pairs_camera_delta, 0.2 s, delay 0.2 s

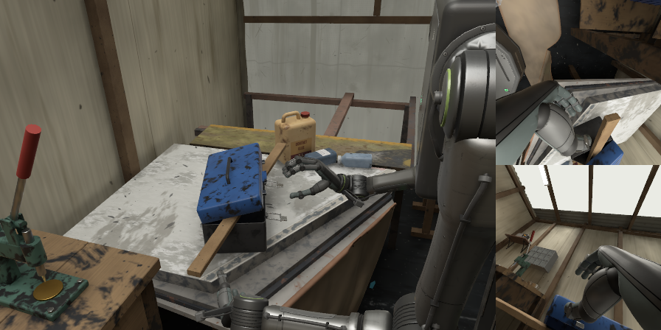R 138 60 1301, -94 33 -9, -26 -86 -45, 62, tips 18 16 148, 25 96 149, 5 96 149, -15 97 145, -33 99 130. L -67 314 1076, -27 -44 86, -5 -88 -47, 52, tips 18 -21 148, 25 -91 149, 4 -91 149, -15 -91 145, -33 -94 130. Camera 1505, -5 -88 -47

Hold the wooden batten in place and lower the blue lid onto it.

done
